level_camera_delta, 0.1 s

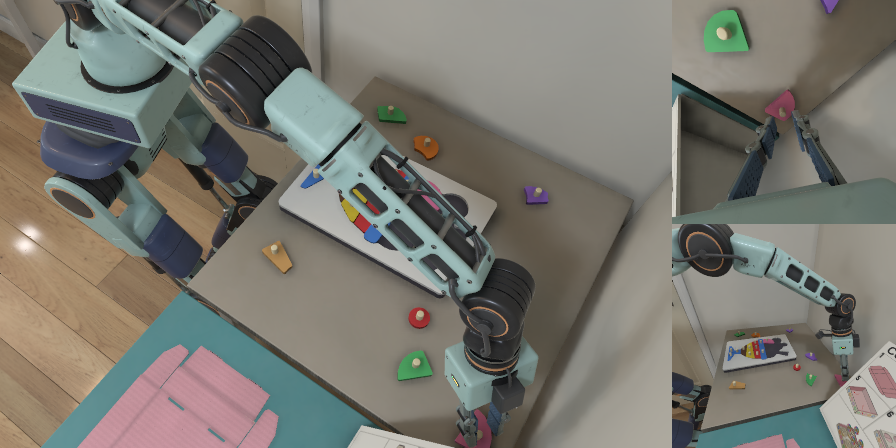R 206 828 167, 12 95 -28, 93 0 38, 30. Base. Camera 1634, 0 86 52, 100 0 0

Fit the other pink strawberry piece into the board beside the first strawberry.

R501506500499500500500 B500500500
